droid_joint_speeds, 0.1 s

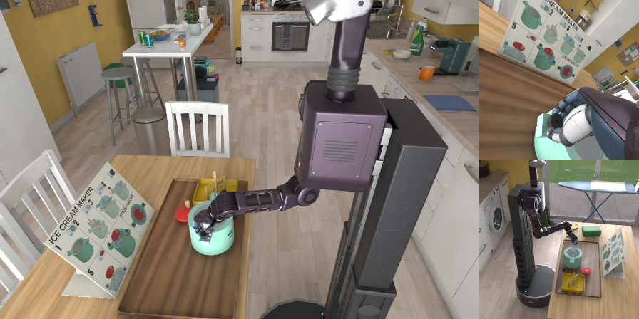R joints 0 -4 -31 100 -34 -81 56, 413 -27 155, 0 0 -100, 90 -45 0, 20, tips 13 22 104, 20 55 106, 5 55 105, -8 36 47, -18 35 43. Torso joints 853. Base. Camera 164 677 956, 14 -82 -56, -99 -16 -2

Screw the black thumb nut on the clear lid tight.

[0.00, 0.07, -0.03, 0.04, 0.10, 0.05, -0.12, 0.93, 0.000, -0.079, 0.030, 0.010, 0.050, 0.020, 0.000, 0.030, 0.020, 0.000, 0.000, 0.000, 0.000, 0.000, 0.000, 0.000, 0.000, 0.000, 0.00]
